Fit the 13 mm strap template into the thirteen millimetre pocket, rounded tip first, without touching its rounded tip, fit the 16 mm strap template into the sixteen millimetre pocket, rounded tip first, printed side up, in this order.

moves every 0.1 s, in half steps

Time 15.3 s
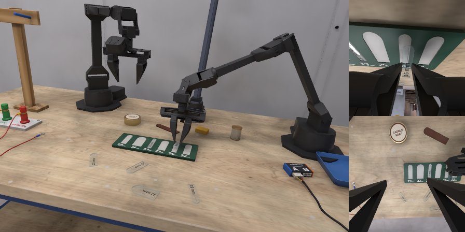C520 R462548446496600503599505485066 L508590424488578439597497476015

hold
hold
L490488503500500504509
L490490505
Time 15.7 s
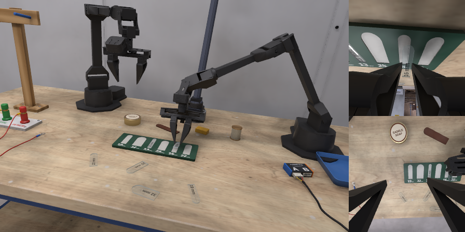C520 R462548446496600503599505485066 L508590424488578439597497476015

L489494507502502504500
L487498509
L485498510505502506500
L485496510
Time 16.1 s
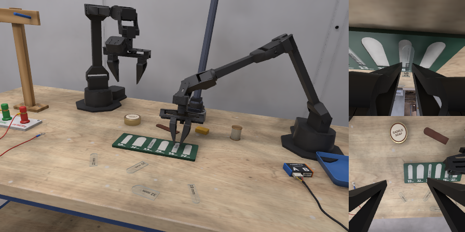C520 R462548446496600503599505485066 L508591425488579440597497476015

L485492508503502506500
hold
hold
hold
L490488501498500504500
